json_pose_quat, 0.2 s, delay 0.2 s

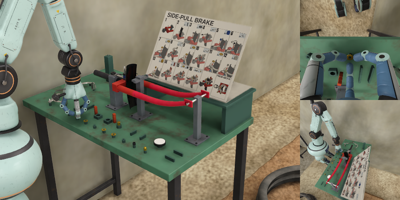R 278 -68 18, 0 0 -100, 68 73 0, 19, tips 0 -17 132, 15 9 132, -15 9 132. Base. Camera -912 -1121 826, 78 46 -43, 50 -87 -3
{"arm": {"position": [0.278, -0.068, 0.018], "rotation": [0.001, 0.368, 0.930, 0.002], "gripper": 0.019, "thumb": [0.000, -0.017, 0.132], "index": [0.015, 0.009, 0.132], "middle": [-0.015, 0.009, 0.132]}, "base": [0.000, 0.000, 0.000]}

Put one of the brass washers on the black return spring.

{"arm": {"position": [0.277, -0.067, 0.012], "rotation": [0.000, 0.369, 0.929, 0.000]}}
